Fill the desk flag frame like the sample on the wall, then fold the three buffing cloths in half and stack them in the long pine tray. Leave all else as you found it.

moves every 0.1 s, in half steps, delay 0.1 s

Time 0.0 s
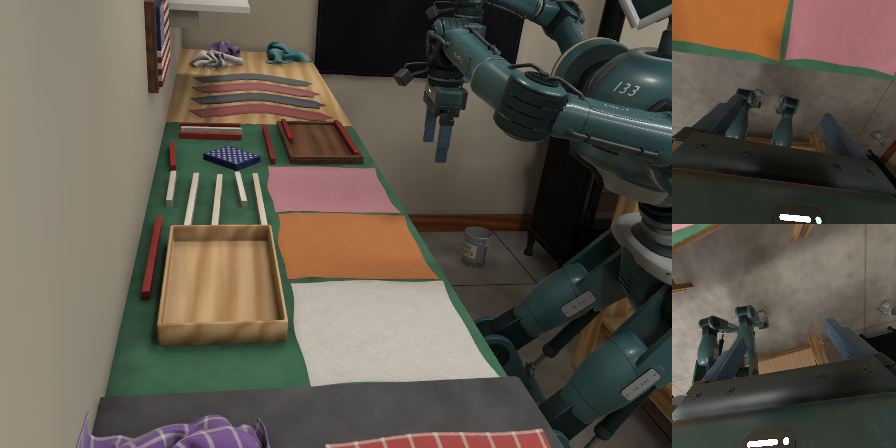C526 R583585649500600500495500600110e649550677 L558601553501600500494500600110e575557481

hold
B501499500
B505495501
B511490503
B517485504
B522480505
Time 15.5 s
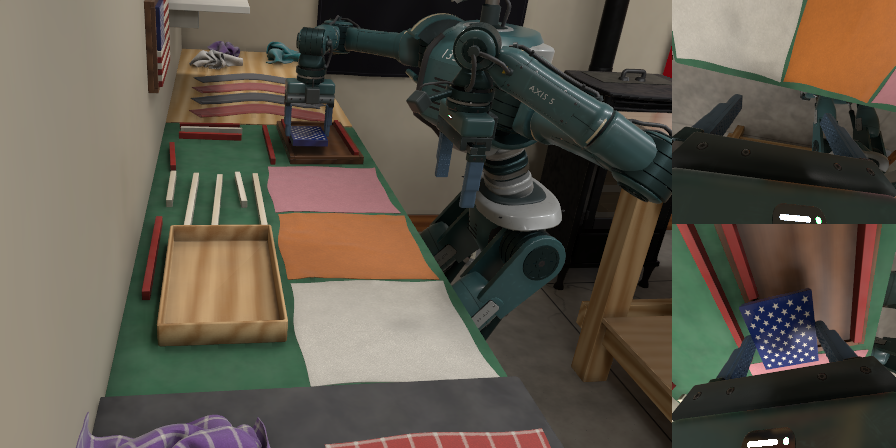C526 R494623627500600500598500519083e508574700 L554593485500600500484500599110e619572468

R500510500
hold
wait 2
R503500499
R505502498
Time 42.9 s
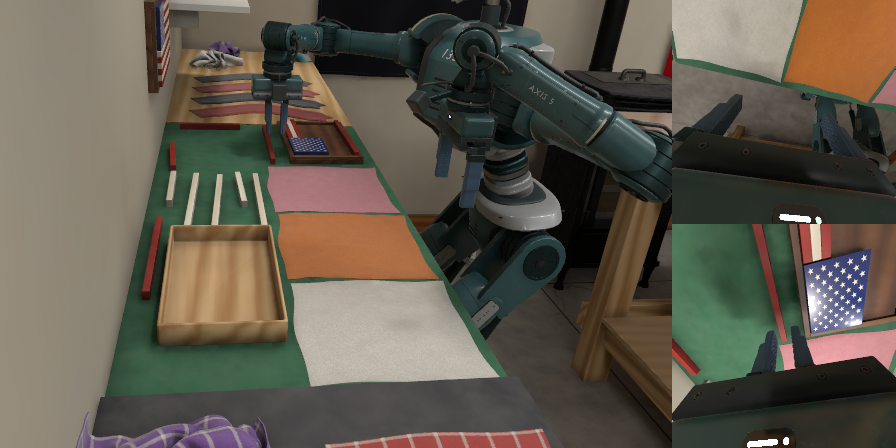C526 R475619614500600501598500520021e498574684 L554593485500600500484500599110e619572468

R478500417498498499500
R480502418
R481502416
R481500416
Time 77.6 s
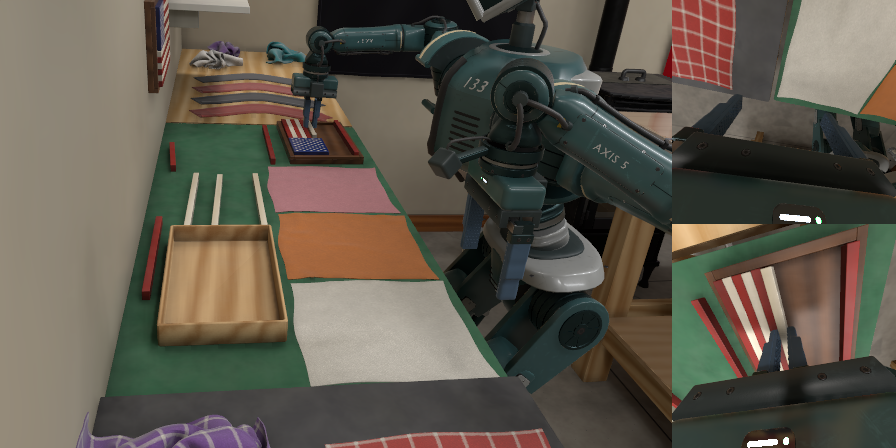C526 R494626658495600499598505519011e571565667 L554593422500600500484500599110e619572405

R497502501
hold
hold
R500502500500500500510
hold
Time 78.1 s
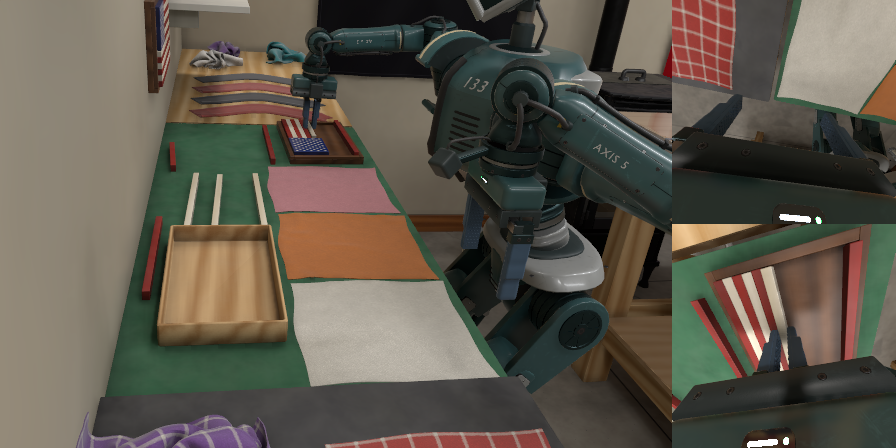C526 R494627658495600499598505519011e571565667 L554593422500600500484500599110e619572405

hold
hold
hold
hold
R500494500
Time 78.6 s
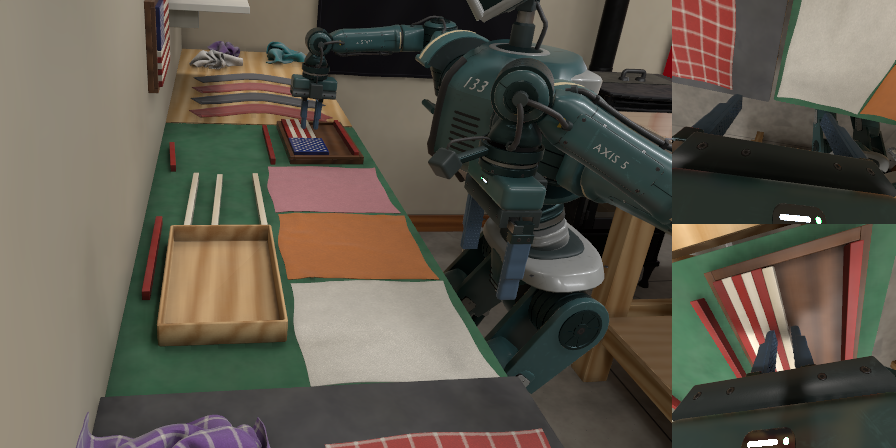C526 R494627658495600499598505519021e571565667 L554593422500600500484500599110e619572405

R500488500
R500476500
R499468497
R491466491499500502500
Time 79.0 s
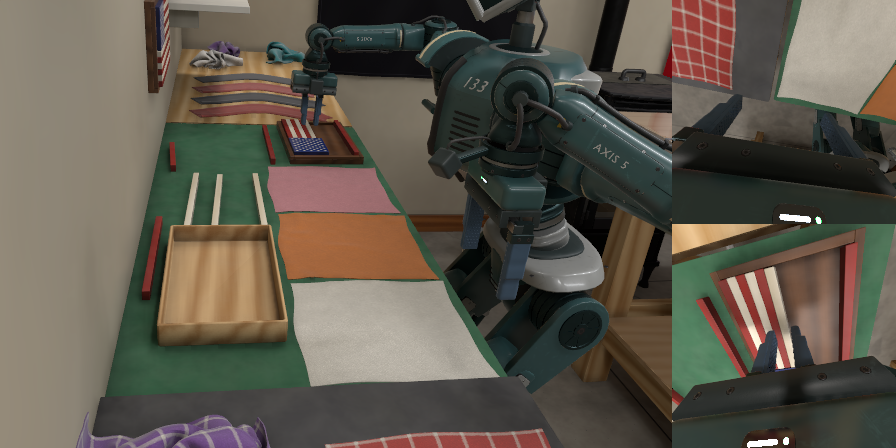C526 R494624658495600499598505519021e571565667 L554593422500600500484500599110e619572405

R479472481
R463486468500498504500
R449498456499498506500
R446504449499498506500
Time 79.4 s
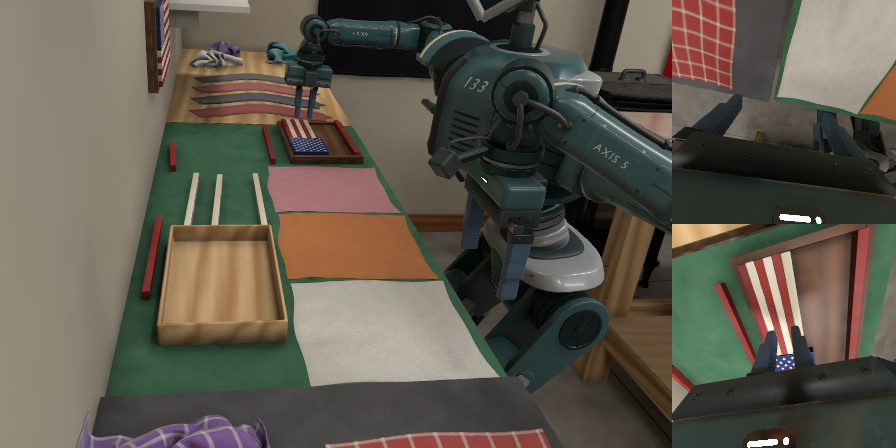C526 R488619653492600499598508520021e567566667 L554593422500600500484500599110e619572405

R444506448499498506500
R443508450498498508500
R442506449498500508500
R443506450498500508500
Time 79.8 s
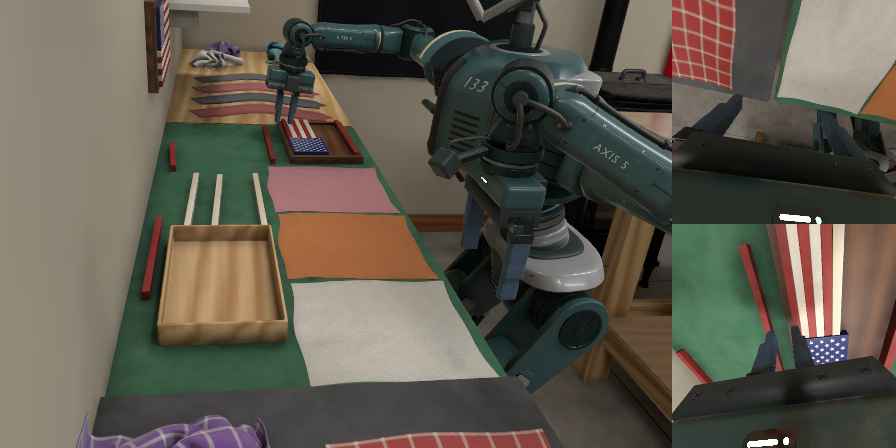C526 R476620642488599497597513521021e556568666 L554593422500600500484500599110e619572405

R444506448498498508500
R444506448499498506500
R444506448499500506500
R443506450498500508500
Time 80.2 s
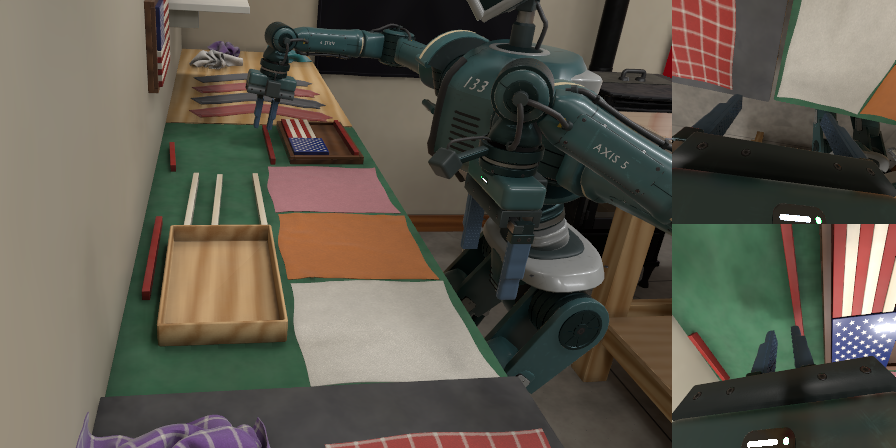C526 R464622631483598496596517521021e544572663 L554593422500600500484500599110e619572405

R443506450500498509500e450508479
R444506448500498509500e447504475
R444506448498498508503
R443506450499498506500
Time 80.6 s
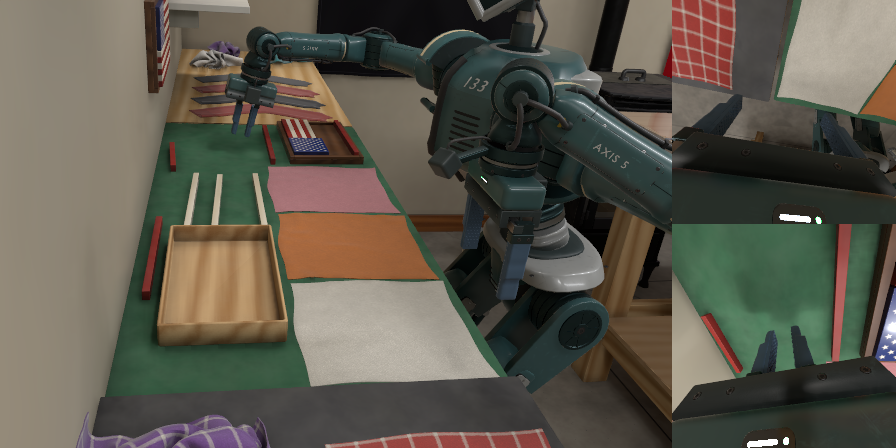C526 R452623620477597495595523522022e533574658 L554593422500600500484500599110e619572405

R443506450499500506500
R443506450498500508500
R442506452498498508500
R439510461
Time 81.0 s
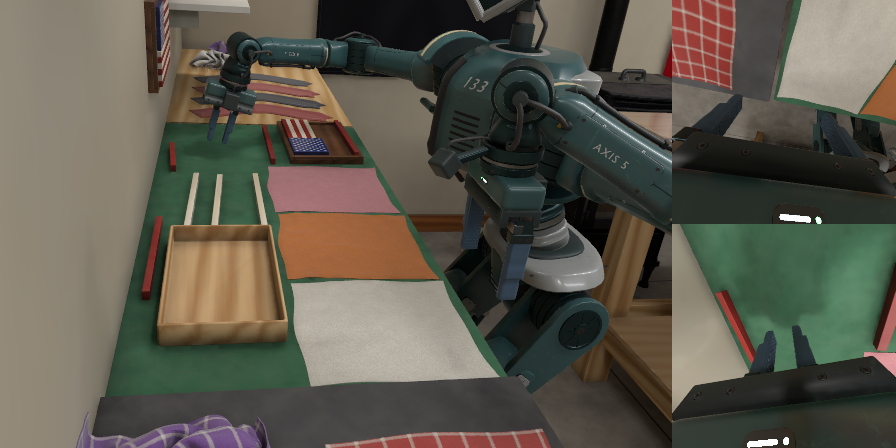C526 R440624610473596493593528522024e522576651 L554593422500600500484500599110e619572405

R436512471500500504500
R437514481
R442514488499500502500
R452512491
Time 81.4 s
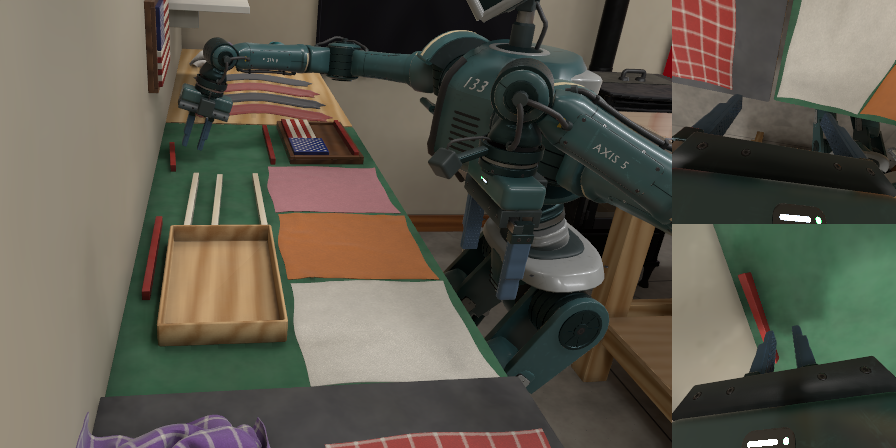C526 R427627604471595493593530523024e512578641 L554593422500600500484500599110e619572405

R461508492500500500500
R473504494
R485504498
R493502501
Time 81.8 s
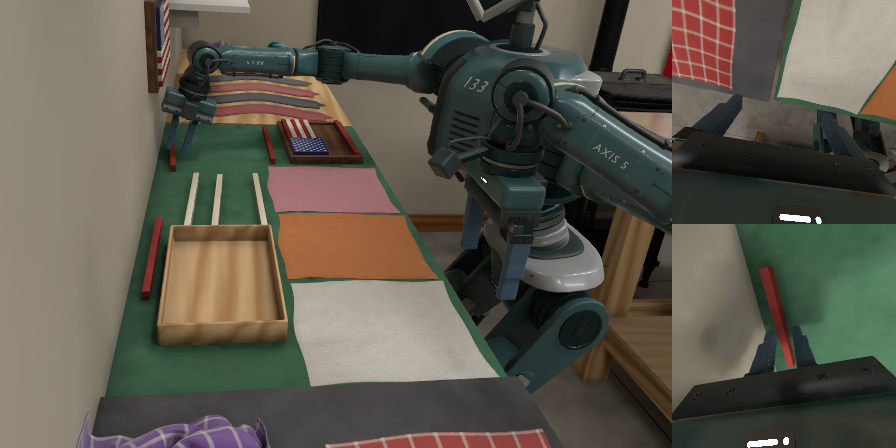C526 R420628603471595493593530523024e506579634 L554593422500600500484500599110e619572405

hold
hold
hold
R500504500
R498510499
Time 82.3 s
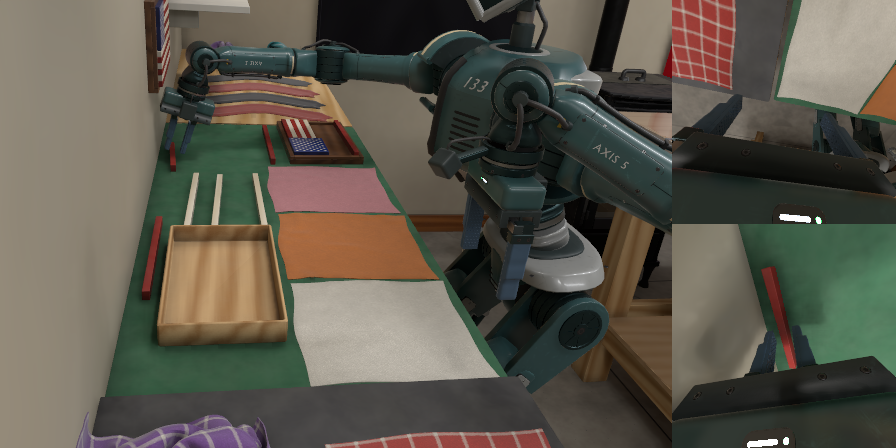C526 R419629603471595493593530523024e505579633 L554593422500600500484500599110e619572405

R496514500
R494514499
R497512498
R498508499
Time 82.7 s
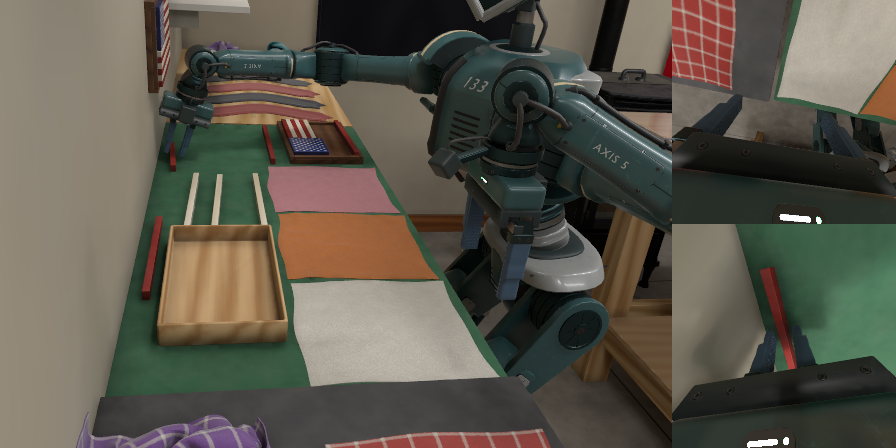C526 R418631603471595493593530523024e505580632 L554593422500600500484500599110e619572405

hold
hold
R500500500500500500496
hold
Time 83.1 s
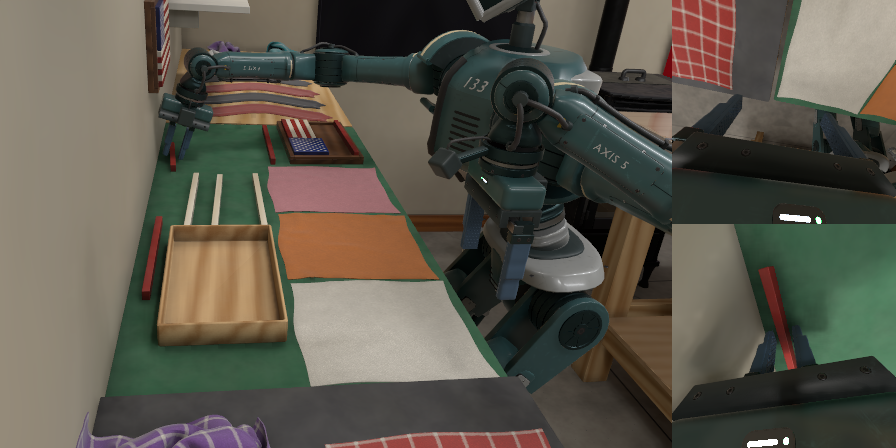C526 R418632603471595493593530523024e505580632 L554593422500600500484500599110e619572405

R500500500500500500496
R500500500500500500496
hold
R500500500500500500496
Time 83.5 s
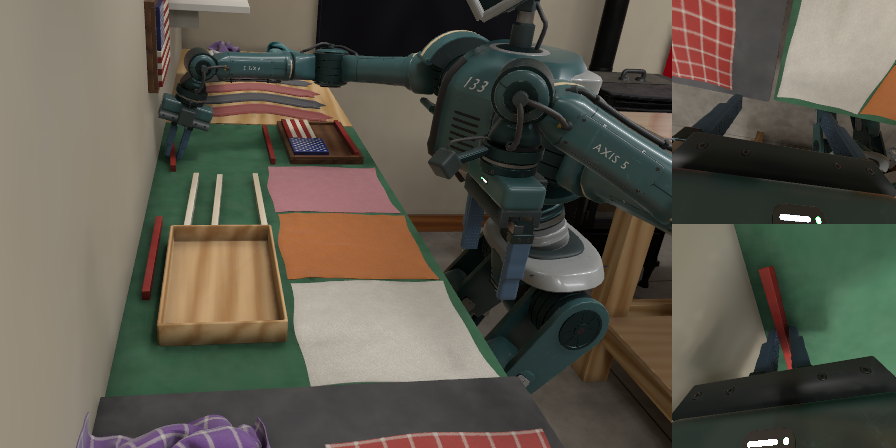C526 R418632603471595493593530523016e505580632 L554593422500600500484500599110e619572405

hold
R500500500500500500497
hold
R498502499500500500497
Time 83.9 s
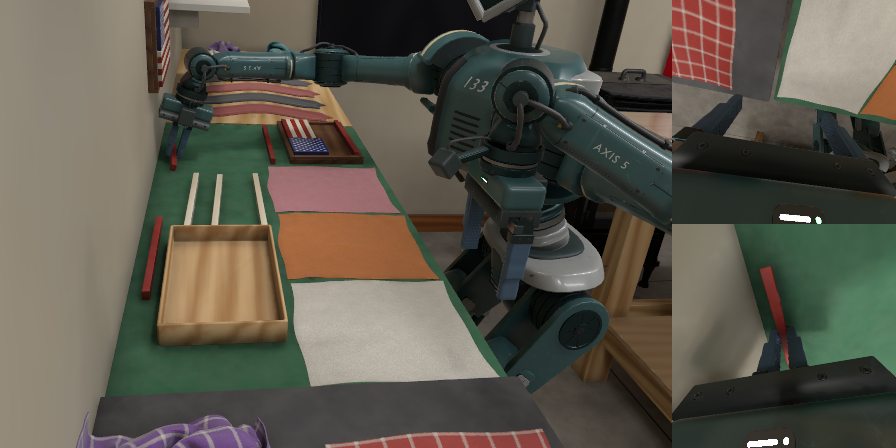C526 R418632603471595493593530523011e505580632 L554593422500600500484500599110e619572405

hold
hold
R500500500
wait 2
R503494502
R510488503
R525480505
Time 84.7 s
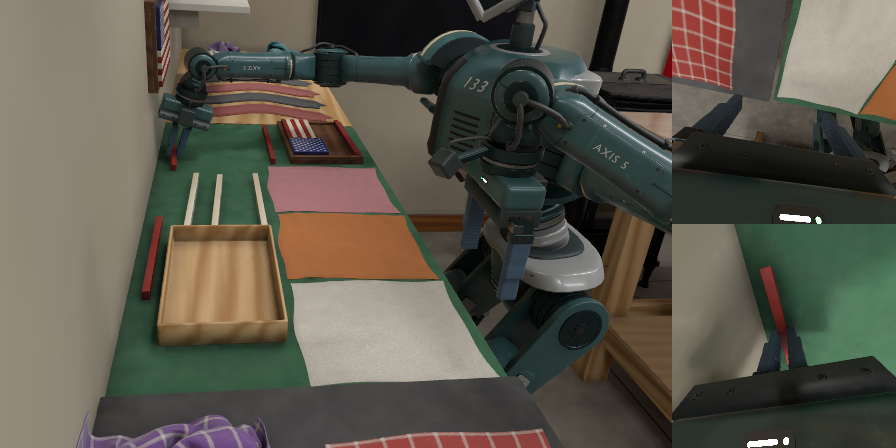C526 R418632602471595493593530523011e505580632 L554593422500600500484500599110e619572405

R540476506
R553474511
R561476514
R563478522500500496500
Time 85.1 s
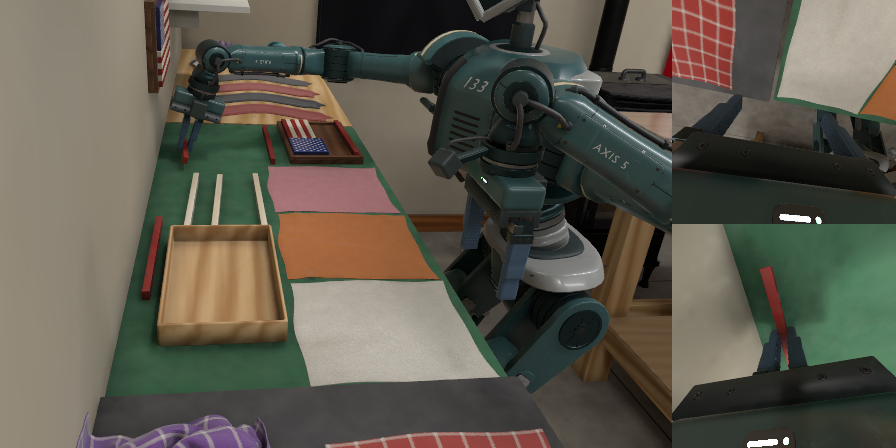C526 R426627604471595493593530523011e510579639 L554593422500600500484500599110e619572405

R560478531501502494500
R558478539502504492500
R557480541501504489500
R556480543501504489500
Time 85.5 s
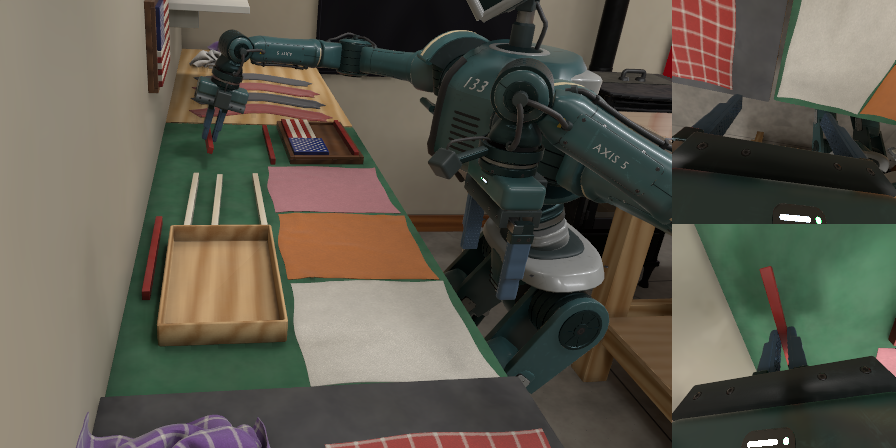C526 R439622610474596494594527522011e519576649 L554593422500600500484500599110e619572405

R557482546501502489500
R558484544501502489500
R558488544501502489500
R557494546502502492500
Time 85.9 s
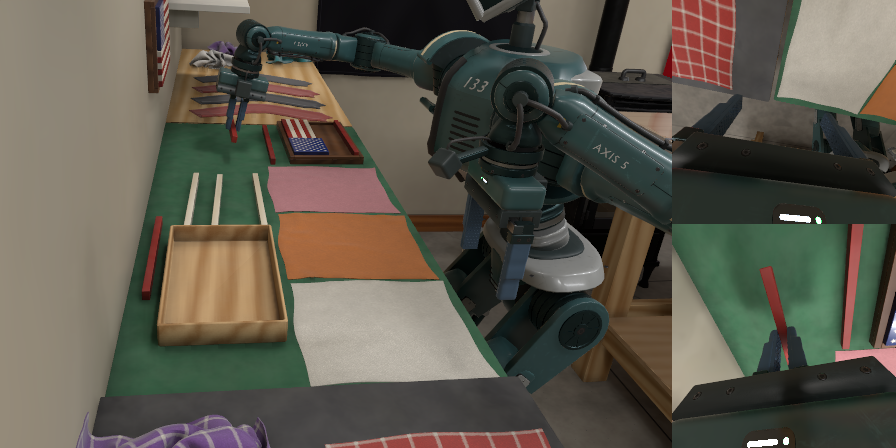C526 R451618619481598496596520520011e528574655 L554593422500600500484500599110e619572405

R556500547501500494500
R556502547501500494500
R557502546501500494500
R557504546501500494500
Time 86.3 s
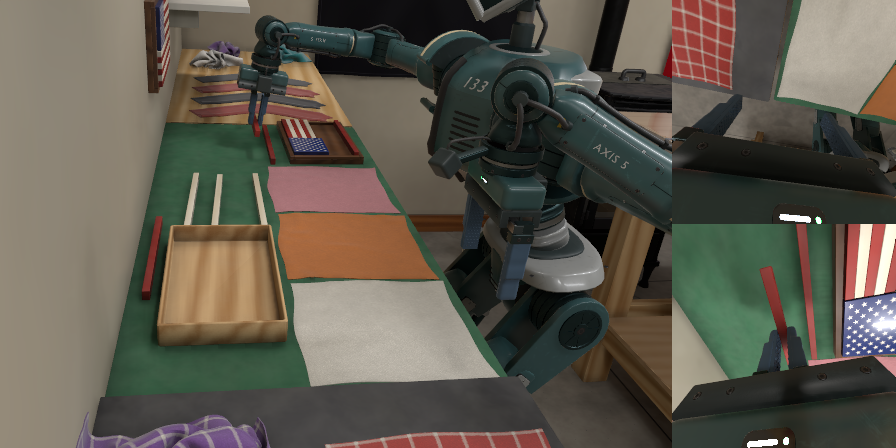C526 R463618629485599497597515519011e539572661 L554593422500600500484500599110e619572405

R557504546501500494500
R557504546501500494500
R556502547501500494500
R556502547501500494500
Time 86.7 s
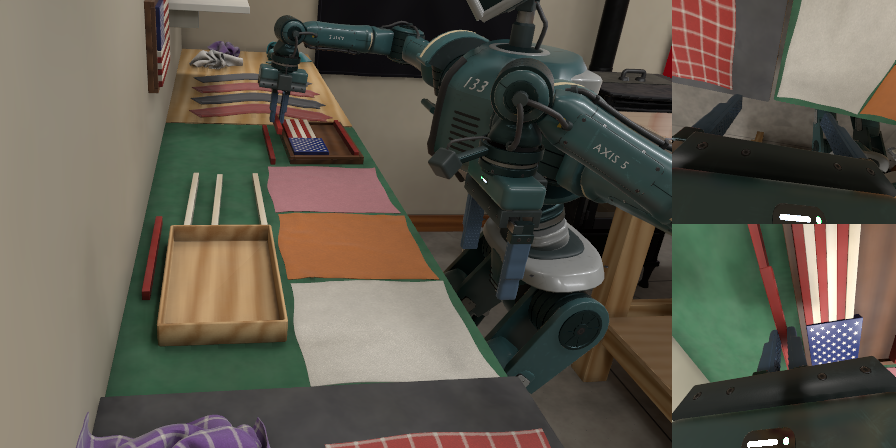C526 R475618639489599498598511519011e552569665 L554593422500600500484500599110e619572405

R556504547501500494500
R559504547501500494500e556492506
R559502547501500494500
R557502546501500494500
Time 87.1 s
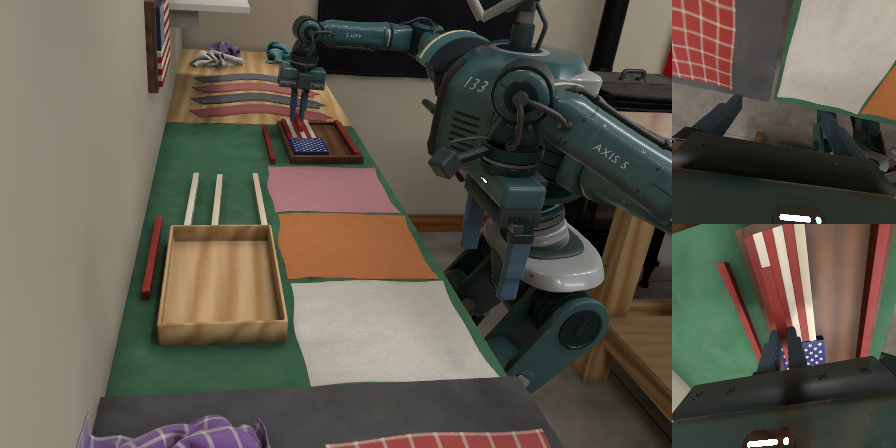C526 R487619649494600499598506519011e564567667 L554593422500600500484500599110e619572405

R555506545501500494500
R542512535500500496500
R528520523
R514522512501500498500
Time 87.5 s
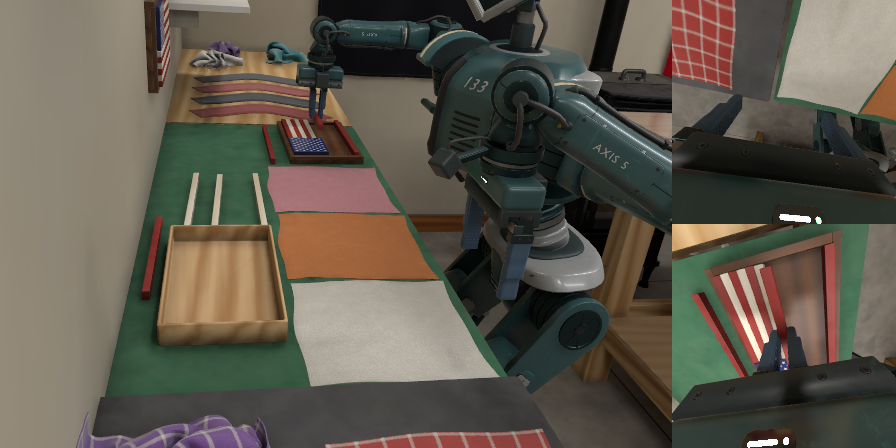C526 R498620658497600499598503519011e574564666 L554593422500600500484500599110e619572405

R504518505
R502510501
R500504500
hold
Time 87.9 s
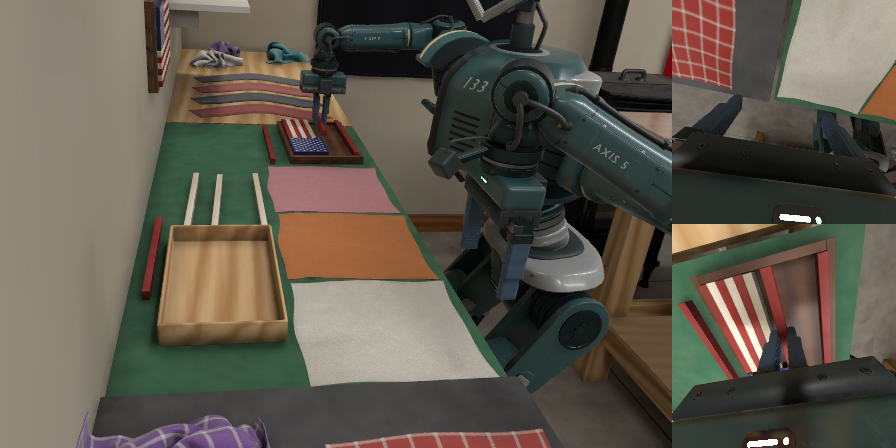C526 R500624660498600500598502520011e576564666 L554593422500600500484500599110e619572405

hold
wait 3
R499502502501500498500
R499504502
R499504502501502498500
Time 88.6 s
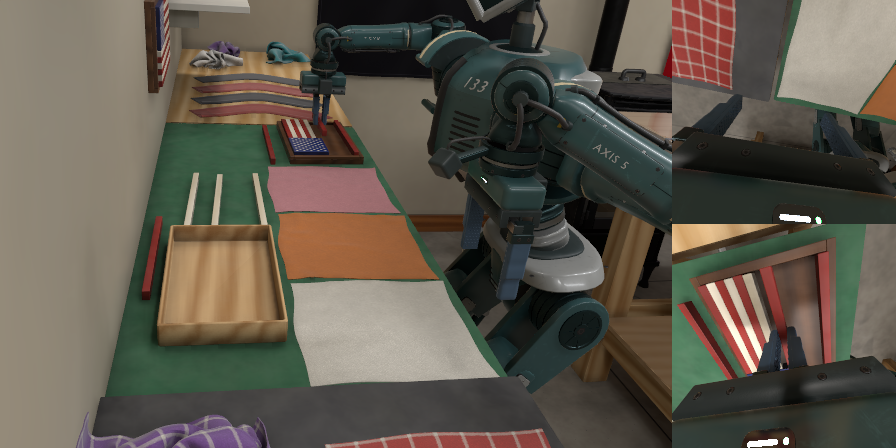C526 R500625660499600500598501520011e576564666 L554593422500600500484500599110e619572405

R500506500
R500510500501500498500
R500512500
R500512500
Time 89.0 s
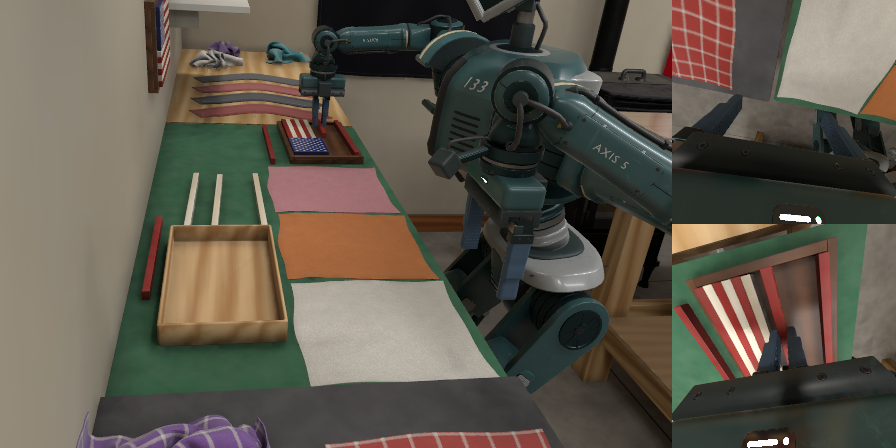C526 R500626660500600501598500519011e575564666 L554593422500600500484500599110e619572405

R500512500
R500510500
R500508500
R498506499
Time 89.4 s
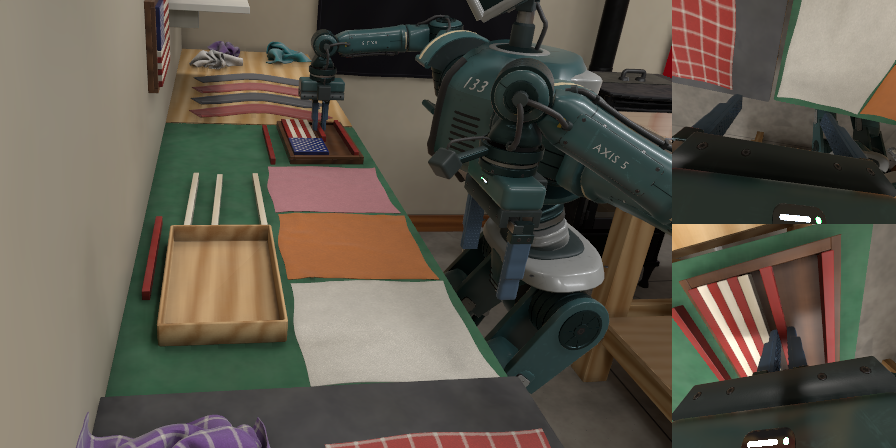C526 R500628660500600501598500519011e574564666 L554593422500600500484500599110e619572405

R498504499
hold
hold
R500500500500500500505
hold
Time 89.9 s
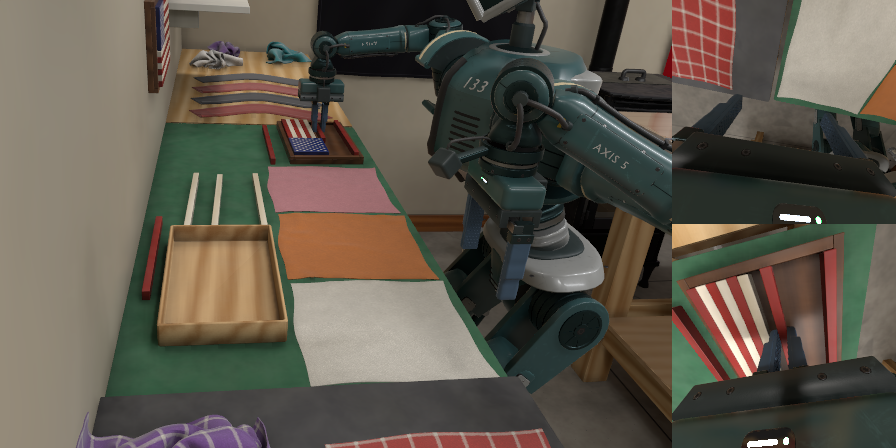C526 R500629660500600501598500519011e574564666 L554593422500600500484500599110e619572405

hold
hold
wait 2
R500490500
R500480500
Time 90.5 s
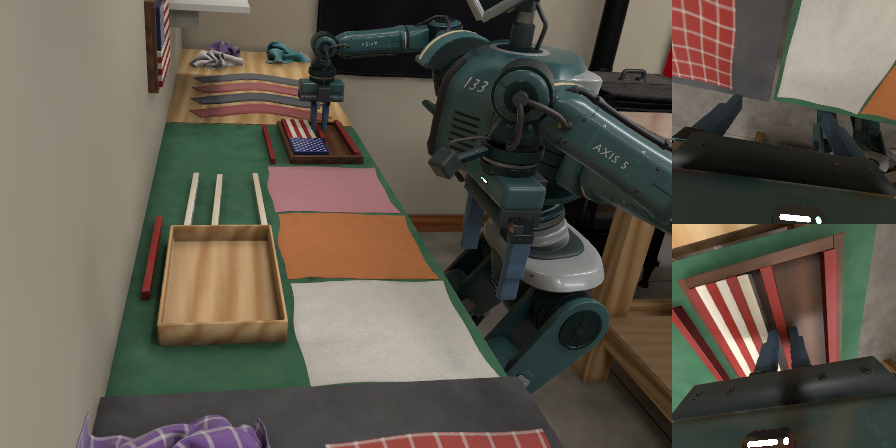C526 R500629660500600501598500519016e574564666 L554593422500600500484500599110e619572405

R502464497e504506500
R500454488
R493460468
R486476444
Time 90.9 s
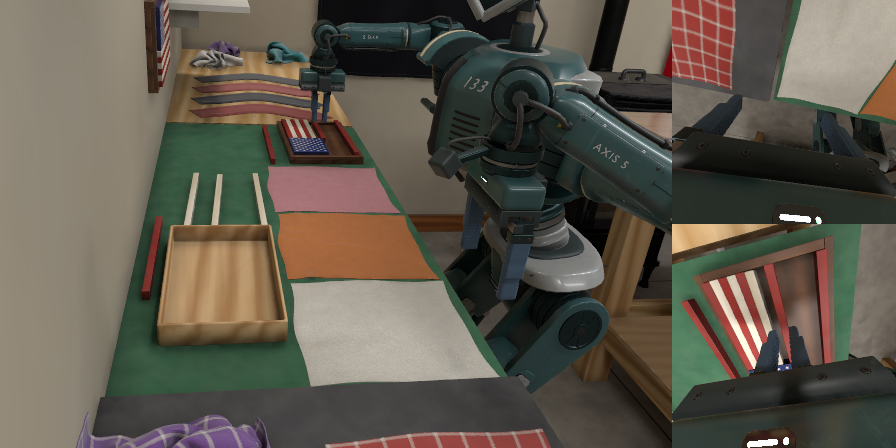C526 R500621658500600501598500519016e575565666 L554593422500600500484500599110e619572405

R481490427
R480496420500500500503
R480500418
R480500418
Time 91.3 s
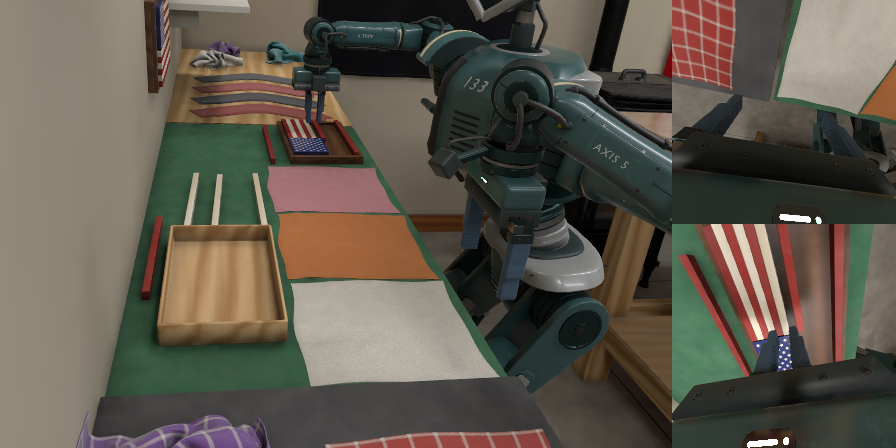C526 R496619643500600501598500519016e568566667 L554593422500600500484500599110e619572405

R478500417
R480500418498502499504
R480500418
R480500418500500500500
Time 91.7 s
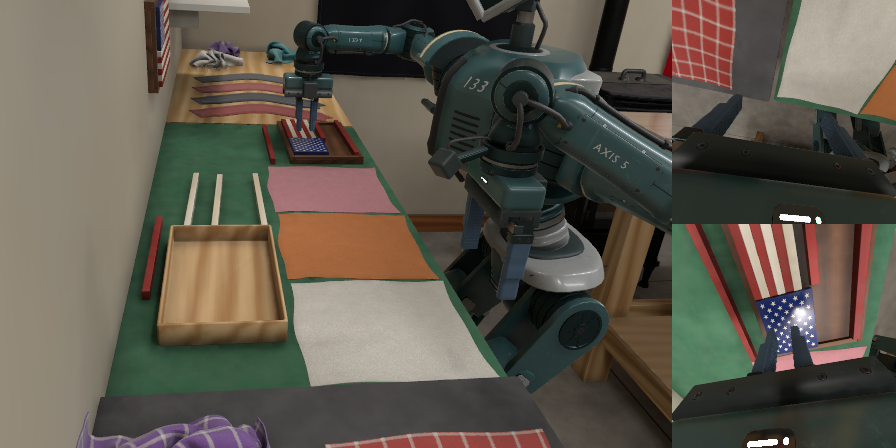C526 R492619625500600500598500518020e556568666 L554593422500600500484500599110e619572405

R478500417
R478500417
R479500415e424510471
R481500416499500502503
